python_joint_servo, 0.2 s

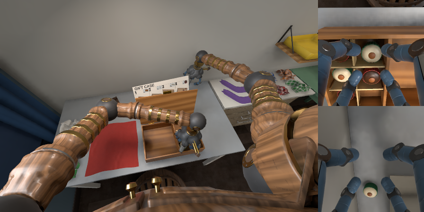R joints 47 72 -97 60 74 -65 -117, 845 -450 109, 17 0 -99, -69 71 -12, 65, tips 0 -42 179, 42 0 179, 0 42 179, -42 0 179. L joints -6 59 -98 105 60 -91 67, 319 -230 120, -3 2 -100, -70 72 3, 57, tips 0 38 179, 38 0 179, 0 -39 179, -39 1 179. Torso joints 478. Base. Camera 108 -18 910, 55 -11 -83, -19 -98 0
right.servo_j([0.815, 1.249, -1.697, 1.049, 1.292, -1.138, -2.047])
right.gripper.move(0.065)
right.move_thumb(0.000, -0.042, 0.179)
right.move_index(0.042, 0.000, 0.179)
right.move_middle(0.000, 0.042, 0.179)
right.move_ring(-0.042, 0.000, 0.179)
left.servo_j([-0.102, 1.030, -1.718, 1.840, 1.044, -1.588, 1.177])
left.gripper.move(0.057)
left.move_thumb(0.000, 0.038, 0.179)
left.move_index(0.038, 0.000, 0.179)
left.move_middle(0.000, -0.039, 0.179)
left.move_ring(-0.039, 0.001, 0.179)
torso.move(0.478)
base.move(0.000, 0.000, 0.000)

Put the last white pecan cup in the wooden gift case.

right.servo_j([0.807, 1.244, -1.697, 1.042, 1.288, -1.134, -2.045])
left.servo_j([-0.080, 1.037, -1.715, 1.868, 1.052, -1.604, 1.180])
left.move_index(0.039, 0.000, 0.179)
left.move_middle(0.000, -0.038, 0.179)
left.move_ring(-0.039, 0.000, 0.179)
